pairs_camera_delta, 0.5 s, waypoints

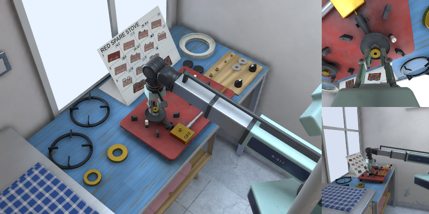R -24 5 1493, 0 66 75, -91 31 -27, 25. Base. Camera 1241, 0 -66 -75

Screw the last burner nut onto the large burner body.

position x=+0 y=+9 z=+10 rotation rx=+0.1 ry=+0.0 rz=+0.1 grip=-24 | base forward=+0 left=+0 turn_left=+0.0
